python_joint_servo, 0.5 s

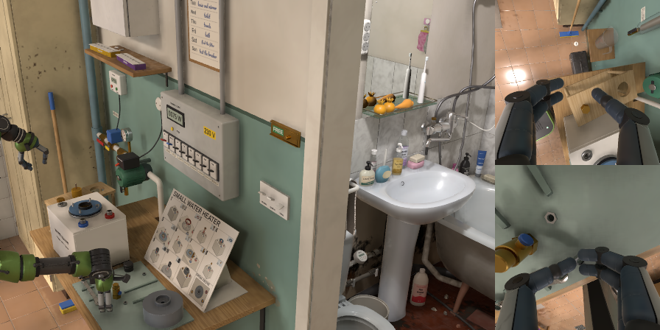R joints 18 -12 89 41 -66 97, 393 -250 22, 0 0 -100, -62 -78 0, 2, tips 0 -10 129, 12 9 131, -12 9 131. L joints 33 6 111 37 -75 121, 550 439 297, 31 14 -94, 87 -44 22, 42, tips 0 30 146, 12 -28 146, -12 -29 147. Torso joints 816. Base. Camera -408 -1610 1207, 68 62 -40, 67 -74 1
right.servo_j([0.307, -0.215, 1.546, 0.717, -1.155, 1.693])
right.gripper.move(0.002)
right.move_thumb(0.000, -0.010, 0.129)
right.move_index(0.012, 0.009, 0.131)
right.move_middle(-0.012, 0.009, 0.131)
left.servo_j([0.572, 0.109, 1.934, 0.641, -1.314, 2.106])
left.gripper.move(0.042)
left.move_thumb(0.000, 0.030, 0.146)
left.move_index(0.012, -0.028, 0.146)
left.move_middle(-0.012, -0.029, 0.147)
torso.move(0.816)
base.move(0.000, 0.000, 0.000)

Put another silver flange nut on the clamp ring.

right.servo_j([0.306, -0.231, 1.583, 0.720, -1.154, 1.694])
right.gripper.move(0.000)
right.move_index(0.012, 0.007, 0.130)
right.move_middle(-0.012, 0.008, 0.130)
left.move_thumb(0.000, 0.030, 0.145)
left.move_index(0.012, -0.029, 0.146)
